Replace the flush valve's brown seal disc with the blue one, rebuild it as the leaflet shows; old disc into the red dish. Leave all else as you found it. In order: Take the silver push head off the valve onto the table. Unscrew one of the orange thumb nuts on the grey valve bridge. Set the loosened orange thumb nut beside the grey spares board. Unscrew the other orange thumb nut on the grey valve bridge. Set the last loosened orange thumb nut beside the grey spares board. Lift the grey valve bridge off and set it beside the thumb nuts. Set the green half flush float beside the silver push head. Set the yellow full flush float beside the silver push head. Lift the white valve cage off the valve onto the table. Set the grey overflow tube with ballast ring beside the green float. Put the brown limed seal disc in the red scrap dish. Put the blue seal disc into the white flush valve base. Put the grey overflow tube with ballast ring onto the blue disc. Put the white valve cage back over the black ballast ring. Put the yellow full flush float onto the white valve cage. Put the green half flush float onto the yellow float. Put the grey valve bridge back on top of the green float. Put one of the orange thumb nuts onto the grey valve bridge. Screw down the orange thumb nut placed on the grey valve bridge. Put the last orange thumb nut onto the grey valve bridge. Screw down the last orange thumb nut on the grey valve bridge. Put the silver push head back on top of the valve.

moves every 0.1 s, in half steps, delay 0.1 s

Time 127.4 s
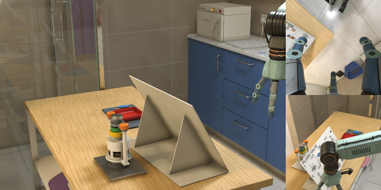C517 R597609565500600500556500417142t500418647i571541647m429541647e649538634

hold
R500496500
R500486500e500488500
R500474500e502474499
R500464500e502462499
R500456500e502460499
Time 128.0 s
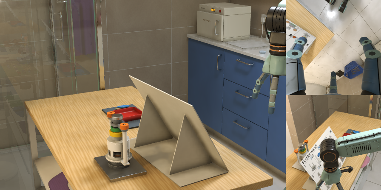C517 R597603565500600500556500417142t500418647i571541647m429541647e650533634

R500448500e502460499
R500454500e502462499
R499458498e500460500
R497456499e500458500
R497456499e500458500
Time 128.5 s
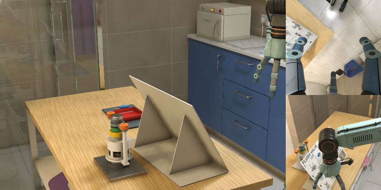C517 R597590565500600500556500417142t500418647i571541647m429541647e650522634

R500456500e501456502
R500458500e503456501
R500458500e501456502
R498458501e500454500
R497458499e500452500
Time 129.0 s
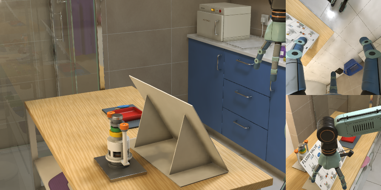C517 R597578565500600500556500417142t500418647i571541647m429541647e650510634

R499458498e502450499
R500460500500500500500e503450501
R500462500e503450501
R500472500e501450497
R500486500e499462498
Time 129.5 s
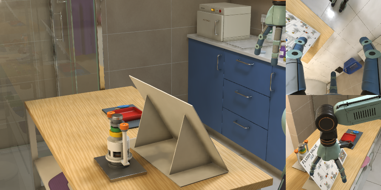C517 R597568565499600500556500417142t500418647i571541647m429541647e650497633

R501498502
hold
R505498502
hold
hold
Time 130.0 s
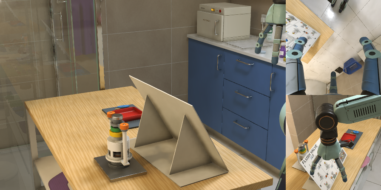C517 R598568566500600500556500417142t500418647i571541647m429541647e650495633

hold
B502497498
B505492496
B508486493
B510481491
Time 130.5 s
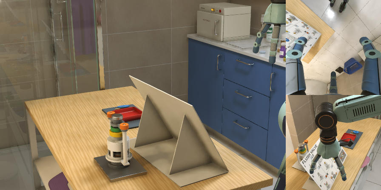C517 R594568567499600500555500417142t500418647i571541647m429541647e647495635

B513477489
B516473487
B517470485
B519467483
B520465482
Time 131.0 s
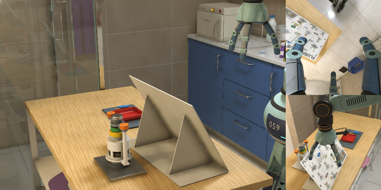C517 R576568578500600500551500414142t500418647i571541647m429541647e635495641

B520464482
B521463481
B521463482
B520464482
B518467483
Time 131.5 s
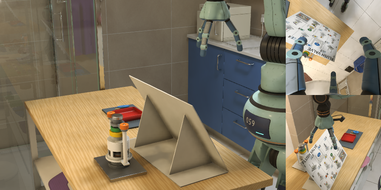C517 R548568596500600500545500410142t500418647i571541647m429541647e610495657

B517470484
B515473486
B514476488
B511480491
B508486493
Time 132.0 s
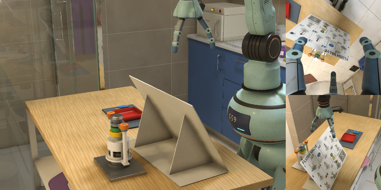C517 R531568610500600500540500408142t500418647i571541647m429541647e596495667

B505491495
hold
hold
hold
R479508491500508500500t500511500i491495500m509495500
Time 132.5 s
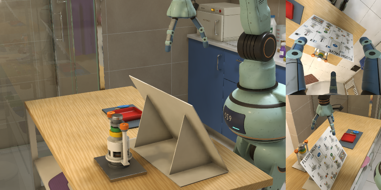C517 R529568612500600500539500408142t500418647i571541647m429541647e594495668

R454520482500516500500t500512500i490494500m510494500
R428538471500520500500t500510499i491495499m509495499
R411556463500520500500t500507499i491495499m509495499
R406566461500520500500t500506500i490494500m510494500
R404570459500520500500t500506500i489494500m511494500
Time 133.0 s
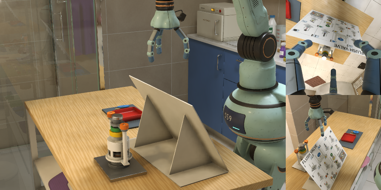C517 R513577605501600500525500403116t500433646i557533646m443533646e582500659

R402572460499520503500t500506500i489494500m511494500
R402576462499520503500t500507500i490494500m510494500
R407576462499520503500t500508500i490494500m510494500
R409578463499520503500t500508500i490494500m510494500
R422572467499520503500t500509500i490494500m510494500
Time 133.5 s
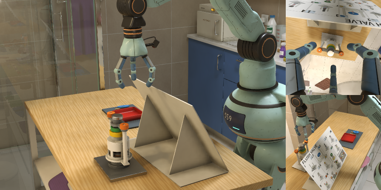C517 R487597595501600500506500400084t500444646i541524647m459524647e558518644

R436566474499520503500t500509500i496498500m504498500
R456552483499518503500t500511500i496498500m504498500
R474540489499518503500i499500500m501500500
R489524494t500510499i485491496m515491496
R497508499500504500500t500504500i499499500m501499500
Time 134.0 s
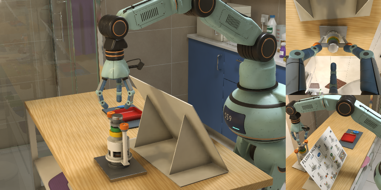C517 R473612589500600500489500401058t500460646i531518646m469518646e545537637

Rt500512497i487492496m513492496
Rt500500501i506503502m494504502
Rt500498501
Ri508505502m492505502
hold
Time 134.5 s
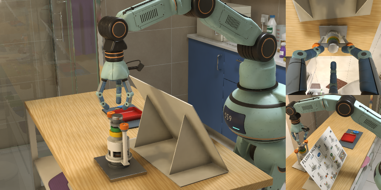C517 R473612589500600500488500401057t500463647i531518647m469518647e545538637

R500512500t500505500i495498500m504497500
R501534502500498500500i495497500
R501546502t500505500
R501542502t500505500i495497500m505497500
R500528500t500505500m505497500
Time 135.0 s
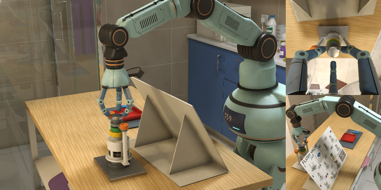C517 R473620590500600500489500401046t500469647i526515647m473515647e544539636

Rt500505500i495497500m505497500
R500504500t500505500i495497500m505497500
Rt500505500i495497500m505497500
Rt500501500i499499500m501500500
Rt500504498i494496497m506497497
Rt500508496i489493494m512493494
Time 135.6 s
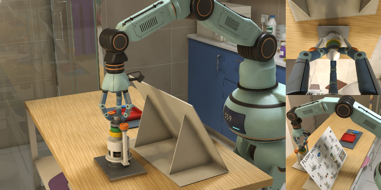C517 R473622590500600500489500401035t500475647i522513647m478513647e544540636

Rt500511496i485492493m515491493
Rt500511496m514492494
hold
Ri487493494
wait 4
R498474501
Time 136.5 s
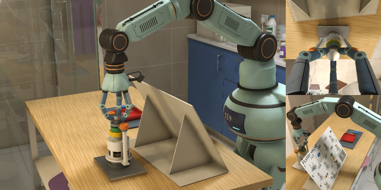C517 R473622590500600500489500401032t500476646i521512646m479512646e544540636

R498452505
R490456528
R480472558
R468486591
R459494612
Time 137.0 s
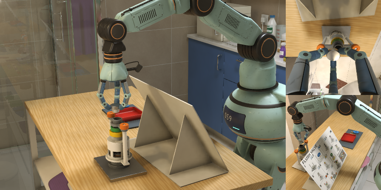C517 R470613598500600500489500401032t500476646i521512646m479512646e544534643

R455502622
R456506624
R457514621
R456520624
R459528621
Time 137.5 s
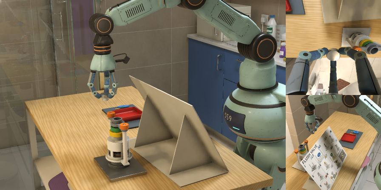C517 R459615632500600500489500401032t500476646i521512646m479512646e538532658

R458534619
R458544614
R461556611
R464572603
R467584589
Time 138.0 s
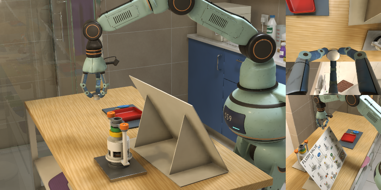C517 R449625660501600500489500401032t500476646i521512646m479512646e531539670

R476602568
R484614545
R492608523
R497594508
R499570498
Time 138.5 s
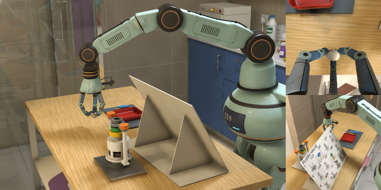C517 R443655677501600500489500401032t500476646i521512646m479512646e522559677

R501546497
R502522499
hold
hold
R499500498
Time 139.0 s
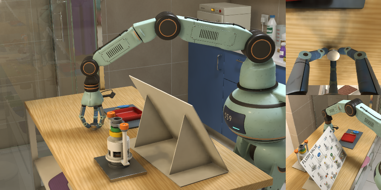C517 R443663677500600500489500401032t500476646i521512646m479512646e521563677

hold
R500500500t500508497i490495496m510494496
Rt500503499i496498499m504498499
R500502500t500499500i501500500m499501500
R500502500t500497500i503501500m497501500
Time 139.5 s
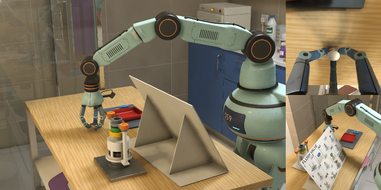C517 R443663677500600500489500401034t500475646i521512647m478512647e521563677

Rt500495500i504502500m496502500
Rt500492500i507504500m493504500
Rt500495500i505503500m495503500
hold
R500496500500504500500
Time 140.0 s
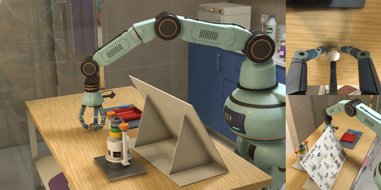C517 R443664677500600500489500401050t500467646i528516647m471516647e521563677

R500472500500516500500
R501442497500532500500
R504408488500560500500
R509390475500584500500
R516384455500596500500
